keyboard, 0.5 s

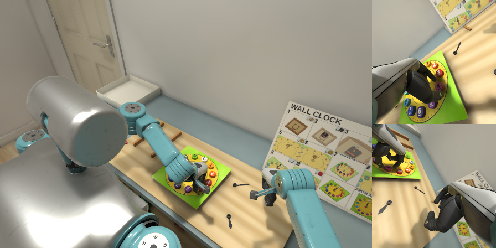R 221 653 450, 0 100 1, 9 0 100, 14, tips 17 27 106, 18 67 107, 6 44 75. L 20 737 555, 0 100 0, -44 0 -90, 18, tips 15 -23 124, 15 -70 125, 6 -43 72. Base. Camera 801, -3 62 78, 100 4 0

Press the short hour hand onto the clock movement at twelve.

R> a15 f8 k1 e24 L> a49 r38 w53 e10
